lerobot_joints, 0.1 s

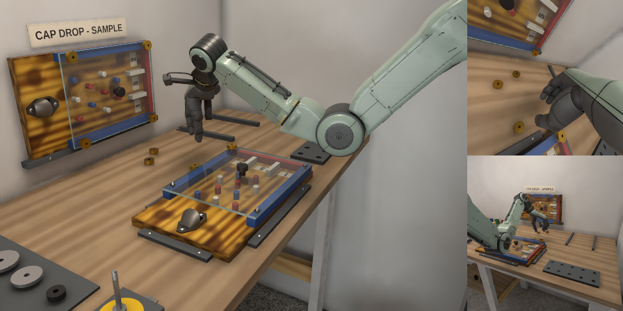R joints -52 33 90 -31 -99 46, 549 447 95, -1 -1 -100, 100 -10 0, 38, tips 20 28 149, 31 84 150, 9 84 150, -13 48 80. Torso joints 644. Base. Camera -454 685 455, 87 -30 -39, -33 -95 0
{"j1.pos": -51.9, "j2.pos": 32.6, "j3.pos": 89.5, "j4.pos": -31.0, "j5.pos": -99.1, "j6.pos": 46.0, "grip.pos": 33, "thumb_x.pos": 19.5, "thumb_y.pos": 27.6, "thumb_z.pos": 148.9, "index_x.pos": 30.5, "index_y.pos": 84.5, "index_z.pos": 149.9, "middle_x.pos": 8.5, "middle_y.pos": 84.0, "middle_z.pos": 149.8, "ring_x.pos": -13.5, "ring_y.pos": 48.1, "ring_z.pos": 79.5, "t1.pos": 643.8, "forward.pos": 0.0, "left.pos": 0.0, "turn_left.pos": 0.0}

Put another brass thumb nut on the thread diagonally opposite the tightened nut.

{"j1.pos": -52.4, "j2.pos": 37.1, "j3.pos": 80.9, "j4.pos": -27.1, "j5.pos": -91.7, "j6.pos": 41.8, "grip.pos": 33, "thumb_x.pos": 19.4, "thumb_y.pos": 28.0, "thumb_z.pos": 148.9, "index_x.pos": 30.5, "index_y.pos": 84.6, "index_z.pos": 149.9, "middle_x.pos": 8.6, "middle_y.pos": 83.9, "middle_z.pos": 149.8, "ring_x.pos": -13.5, "ring_y.pos": 48.2, "ring_z.pos": 79.2, "t1.pos": 643.8, "forward.pos": 0.1, "left.pos": 0.0, "turn_left.pos": 0.0}
